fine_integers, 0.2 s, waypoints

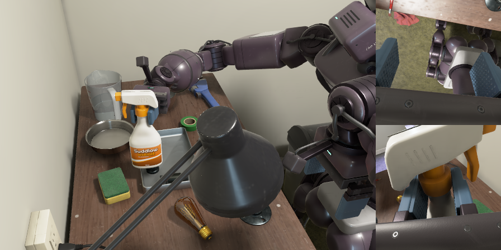R 794 -80 210, 37 93 0, 93 -37 -1, 32. L 503 265 248, 0 0 -100, 0 -100 0, 94. Camera 827 612 681, -17 -79 -59, -98 21 0
79417,-7984,21040,-14844,-9987,-14790,3242,50258,26456,24777,31387,8,16,9400

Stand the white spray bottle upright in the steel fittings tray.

76224,-12401,21040,-15453,-9444,-15403,60,50202,26496,24772,31400,11,22,9400
